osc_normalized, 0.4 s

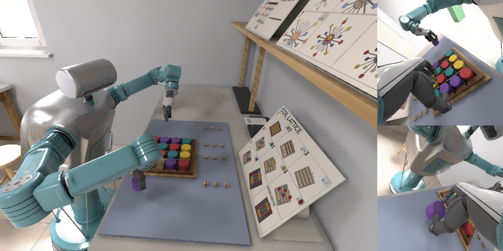R 477 -284 95, 0 -1 -100, -54 84 -1, 24, tips 17 20 107, 16 75 108, 6 44 64. L 511 84 145, -2 0 -100, -7 100 0, 33, tips 15 -14 109, 15 -80 110, 6 -43 74. Base. Camera 690 -771 616, -8 86 -51, 100 10 1

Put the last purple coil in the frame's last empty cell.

[0.089, 0.526, -0.002, -0.004, 0.010, 0.204, 0.79, 0.000, 0.000, 0.000, 0.000, 0.000, 0.000, 0.000, 0.006, -0.003, 0.095, 0.351, 0.004, 0.004, -0.018, 0.661, 0.31, 0.000, 0.000, 0.000, 0.000, 0.000, 0.000, 0.000, 0.000, 0.000, 0.000, 0.000, 0.000]
